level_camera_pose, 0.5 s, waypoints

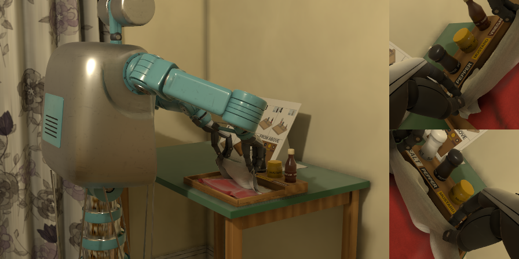R 185 419 1635, -1 100 0, 65 1 76, 0, tips 17 44 123, 21 58 124, 3 49 126. L 91 416 1798, 0 100 0, -97 0 -23, 0, tips 19 -49 122, 21 -63 124, 4 -44 124. Base. Camera 1294, 0 17 98, 100 1 0
R546605659499600500565501576000t500500500i500500500m500500500 L523604699500600500403500477000t500500500i500500500m500500500 B500500500

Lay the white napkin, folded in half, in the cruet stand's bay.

R532618650499600500566501575000t500511495i500494498m502494497 L508617691500600500403500477000t497492496i499505499m500503498
